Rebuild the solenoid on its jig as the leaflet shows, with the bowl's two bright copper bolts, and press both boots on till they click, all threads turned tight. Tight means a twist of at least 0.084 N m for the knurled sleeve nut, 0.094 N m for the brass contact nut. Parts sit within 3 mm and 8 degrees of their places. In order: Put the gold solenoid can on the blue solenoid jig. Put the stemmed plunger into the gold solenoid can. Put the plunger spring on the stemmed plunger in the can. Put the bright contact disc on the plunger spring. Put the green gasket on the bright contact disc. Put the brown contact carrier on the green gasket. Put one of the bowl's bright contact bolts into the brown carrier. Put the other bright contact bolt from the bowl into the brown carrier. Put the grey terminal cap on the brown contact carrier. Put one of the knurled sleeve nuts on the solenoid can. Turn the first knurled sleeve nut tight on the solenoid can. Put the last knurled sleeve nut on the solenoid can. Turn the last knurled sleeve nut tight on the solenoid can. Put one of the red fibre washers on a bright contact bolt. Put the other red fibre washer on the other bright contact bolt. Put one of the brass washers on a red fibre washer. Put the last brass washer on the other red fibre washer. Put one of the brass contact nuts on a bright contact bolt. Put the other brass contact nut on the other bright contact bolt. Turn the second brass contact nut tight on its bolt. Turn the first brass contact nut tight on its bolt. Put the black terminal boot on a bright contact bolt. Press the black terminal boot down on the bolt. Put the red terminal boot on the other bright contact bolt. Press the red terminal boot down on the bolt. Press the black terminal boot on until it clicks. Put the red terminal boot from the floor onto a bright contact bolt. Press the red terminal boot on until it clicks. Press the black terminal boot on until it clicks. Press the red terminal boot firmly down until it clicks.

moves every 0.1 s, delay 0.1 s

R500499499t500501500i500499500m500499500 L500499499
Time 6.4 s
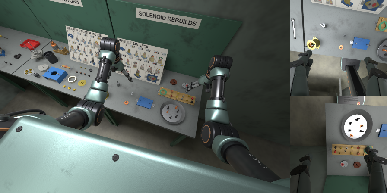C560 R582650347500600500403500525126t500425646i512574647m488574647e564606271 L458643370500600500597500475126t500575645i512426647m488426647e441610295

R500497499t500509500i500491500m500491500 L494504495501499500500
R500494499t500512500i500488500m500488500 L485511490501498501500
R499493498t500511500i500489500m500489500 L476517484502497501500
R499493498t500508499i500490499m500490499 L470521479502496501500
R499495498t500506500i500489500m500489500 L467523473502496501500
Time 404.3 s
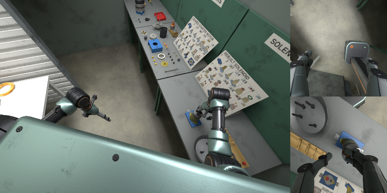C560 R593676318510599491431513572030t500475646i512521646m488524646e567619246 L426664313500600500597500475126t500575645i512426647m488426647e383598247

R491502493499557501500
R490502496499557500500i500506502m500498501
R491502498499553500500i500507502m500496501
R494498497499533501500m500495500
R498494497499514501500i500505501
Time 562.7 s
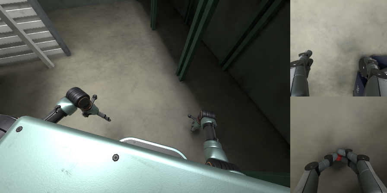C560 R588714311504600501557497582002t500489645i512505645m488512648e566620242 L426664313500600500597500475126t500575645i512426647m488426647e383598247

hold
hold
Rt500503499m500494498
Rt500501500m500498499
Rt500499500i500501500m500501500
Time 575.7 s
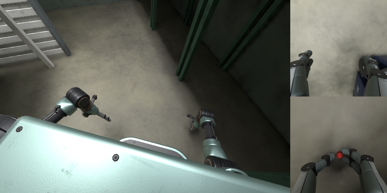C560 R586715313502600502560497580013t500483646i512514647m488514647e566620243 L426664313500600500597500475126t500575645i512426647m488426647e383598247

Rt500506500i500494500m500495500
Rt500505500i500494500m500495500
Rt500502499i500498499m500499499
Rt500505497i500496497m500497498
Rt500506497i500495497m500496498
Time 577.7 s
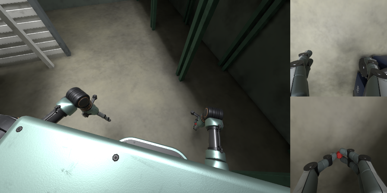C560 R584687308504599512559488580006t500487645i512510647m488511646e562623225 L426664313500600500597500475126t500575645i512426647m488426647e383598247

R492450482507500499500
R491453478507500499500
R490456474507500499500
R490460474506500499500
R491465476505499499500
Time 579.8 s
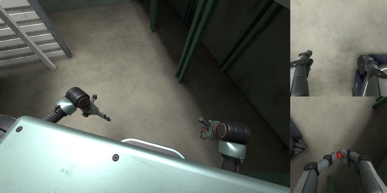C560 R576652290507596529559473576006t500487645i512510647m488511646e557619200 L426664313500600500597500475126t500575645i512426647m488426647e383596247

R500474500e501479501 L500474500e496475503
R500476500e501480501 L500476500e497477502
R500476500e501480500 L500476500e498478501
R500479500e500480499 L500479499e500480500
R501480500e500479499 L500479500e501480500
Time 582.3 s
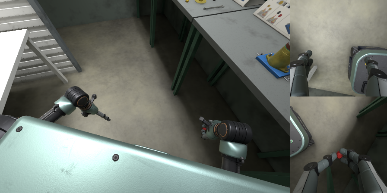C559 R576651291507596529559473576006t500487645i512510647m488511646e557619200 L426663313500600500597500475126t500575645i512426647m488426647e382595248

R500478499e500479499 L500478500e500479501
R500479499e500479499 L500478500e500479500
R501480500e500480499 L500480499e500480500
R501480500e500480500 L500480499e500481500
R500479500e500479499 L500479499e500480500
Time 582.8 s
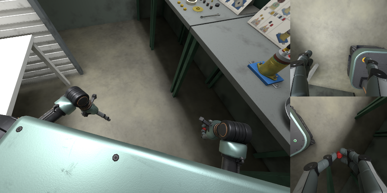C559 R577651291507595529559473576006t500487645i512510647m488511646e558619200 L426663313500600500597500475126t500575645i512426647m488426647e382595248

R500479499e500479499 L500478500e500479500
R500478499e500479499 L500477500e500479500
R500479499e500479499 L501479500e501480499
R500482500e499479498 L501482499e503483498
R500486500e499480498 L500486499e505486497
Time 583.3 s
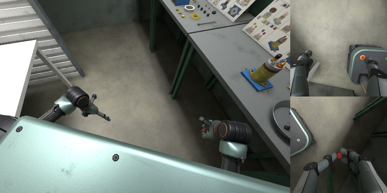C559 R576651290507595529559473576006t500487645i512510647m488511646e557620200 L426663313500600500597500475126t500575645i512426647m488426647e382596248

R500489499e499485498 L500488499e503489498
R500492499e500492499 L500492500e501493500
L500495500
hold
hold
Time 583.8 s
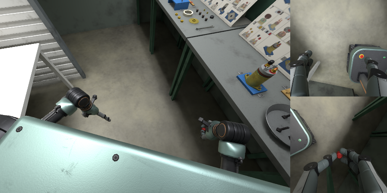C559 R576653290507596529558473576006t500487645i512510647m488511646e557620200 L426664313500600500597500475126t500575645i512426647m488426647e383598247

hold
R501498500
R501497500 L501497499
R500494499e500494499 L501494499e501495499
R500490499e499489498 L500490499e501491499
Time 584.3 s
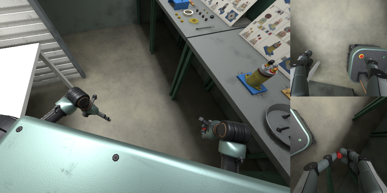C560 R576652290507596529559473576006t500487645i512510647m488511646e557620200 L426664313500600500597500475126t500575645i512426647m488426647e383597247

R500487499e500486499 L500487500e501488500
R500485499e500485499 L500484500e500485500
R501482500e500481499 L500481499e500482500
R501479500e500479500 L500478499e500479500
R500475499e500478500 L500475499e498476501
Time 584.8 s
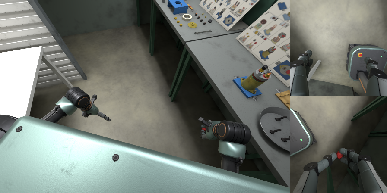C559 R577653291507596529559473576006t500487645i512510647m488511646e557620200 L426664313500600500597500475126t500575645i512426647m488426647e383598247

R500472499e501479501 L500472500e496474503
R500474500e501480501 L501474499e496475503
R501477500e501480500 L501476499e498478501
R500479499e500480499 L500479499e500480500
R500479499e500480499 L500479500e500480500
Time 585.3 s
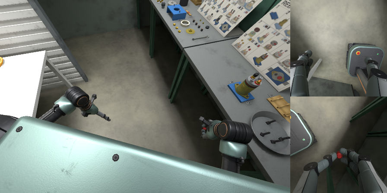C559 R577651291507595529559473576006t500487645i512510647m488511646e558622200 L426663313500600500597500475126t500575645i512426647m488426647e382597248

R500479499e500480500 L500479500e500480500
R501480500e500480499 L500480500e501481500
R501479500e500479499 L500479499e501480500
R500478499e500479499 L501478499e500479500
R500480499e499480499 L501479499e500480500
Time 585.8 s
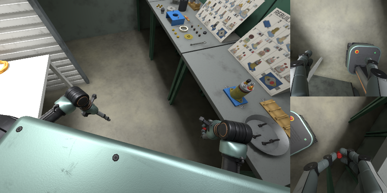C559 R577651291507595529559473576006t500487645i512510647m488511646e558622200 L426663313500600500597500475126t500575645i512426647m488426647e382597248

R500481499e500480499 L500480499e501481500
R500478500e500479500 L500478499e500479500
R501477500e500479500 L500477499e499478501
R501478499e500479499 L500478499e500479500
R500480499e500479499 L501479500e501480500
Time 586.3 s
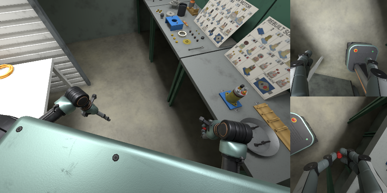C559 R577651291507596529559473576006t500487645i512510647m488511646e558621200 L426663313500600500597500475126t500575645i512426647m488426647e382596248

R500478499e500479499 L501478500e500479501
R500479499e500480499 L500479499e500480500
R501479500e500479499 L500479499e500479500
R501479499e500480500 L500479499e500480500
R500479499e500480499 L500479499e500480500
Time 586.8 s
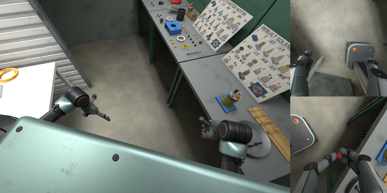C559 R577651291507595529559473576006t500487645i512510647m488511646e558622200 L426663313500600500597500475126t500575645i512426647m488426647e382597248

R500478499e500479499 L501478499e499479500
R500480499e500479499 L501479499e501480500
R501480500e500480499 L500479499e500480500
R501479500e500479500 L500478500e500479501
R500479499e500479499 L500479500e500480500
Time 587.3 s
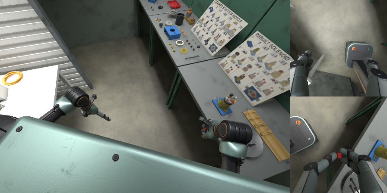C559 R577651291507595529559473576006t500487645i512510647m488511646e558621200 L426663313500600500597500475126t500575645i512426647m488426647e382596248

R500478499e500479499 L501478499e500479500
R500479499e500479499 L501479499e500480500
R500479499e500480499 L500479499e500480500
R500479499e500479499 L500478499e500479500
R501479499e500479499 L500478499e500479500
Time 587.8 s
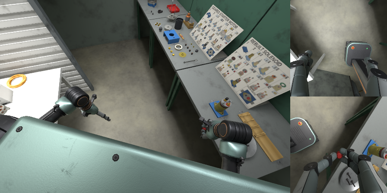C559 R576651291507595529559473576006t500487645i512510647m488511646e558622200 L426663313500600500597500475126t500575645i512426647m488426647e382597248

R501478499e500479500 L501478499e500479500
R501478499e500480500 L501478499e500479500
R500480500e500480499 L500479499e500480500
R500482500e499479498 L500482499e503482498
R500485499e498479497 L500485499e506486496
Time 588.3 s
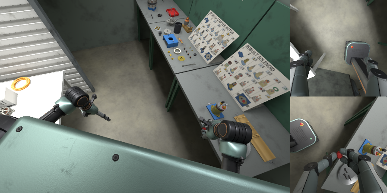C559 R577652291507595529558473576006t500487645i512510647m488511646e557620200 L426663313500600500597500475126t500575645i512426647m488426647e382597247

R501489499e499485498 L501488499e504489498
R501492499e500492499 L501492499e501493500
L501495500
hold
L500498499
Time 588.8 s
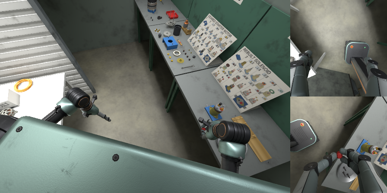C559 R577653291507596529559473576006t500487645i512510647m488511646e557620199 L426665313500600500597500475126t500575645i512426647m488426647e383598247

R500498499
hold
hold
R506501502
R513503507501501500500
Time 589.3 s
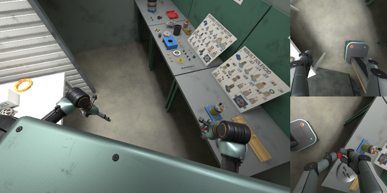C559 R577653291507596529559473576006t500487645i512510647m488511646e559620200 L426664313500600500597500475126t500575645i512426647m488426647e383598247

R525505515501503501500
R534508521500505502500i500495498m500496499
R541510525500505502500
R543510526501505502500
R537508522501505501500
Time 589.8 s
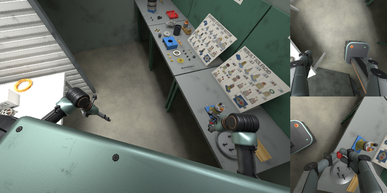C560 R593657301507596529564474572006t500487645i512510647m488511647e579619206 L426664313500600500597500475126t500575645i512426647m488426647e383597247

R528505517501504501500
R517503511
R511501506500502500500
R505500502
hold
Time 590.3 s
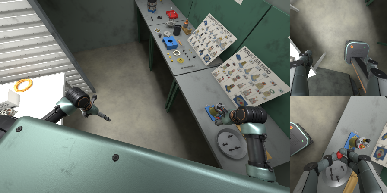C560 R605660309507596529569475568006t500487645i512510647m488511647e591616214 L426664313500600500597500475126t500575645i512426647m488426647e383597247

hold
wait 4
R499499498
hold
hold
hold
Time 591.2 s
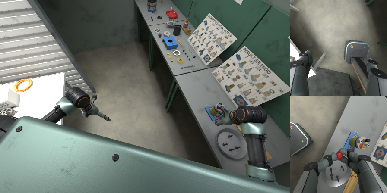C560 R605660309507596529569474568006t500487645i512510647m488511647e590616214 L426664313500600500597500475126t500575645i512426647m488426647e383598247

B504499500
B516494500
B529489500
B536487500
B532489500
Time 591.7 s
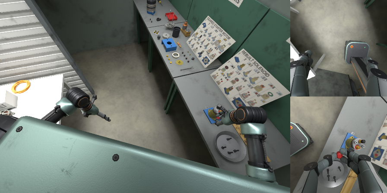C559 R606659310508595529569474568006t500487645i512510647m488511647e591616215 L427664314500600501597500475126t500575645i512426647m488426647e383598247

B521493500
hold
hold
hold
hold
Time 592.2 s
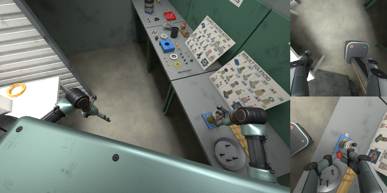C559 R605659308507595529569474568006t500487645i512510647m488511647e591616214 L426664312500600501597500475126t500575645i512426647m488426647e382596247

R503502505500500500500
hold
hold
hold
hold
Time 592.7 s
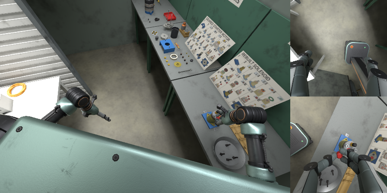C560 R605660308507596529569474568006t500487645i512510647m488511647e590616213 L426664312500600500597500475126t500575645i512426647m488426647e382597246

hold
R505500502498502501500 L500499499
R513503509494504502500
R521505515489507503500
R526506517486509504500
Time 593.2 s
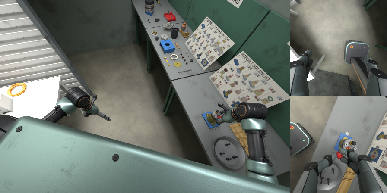C559 R610661312506598520573482565006t500487645i512510647m488511647e591616223 L426664313500600500597500475126t500575645i512426647m488426647e383598247

R527505517486510504500
R522505513488508502500
R513505507492505501500
R505505501
R501503499 L499499498
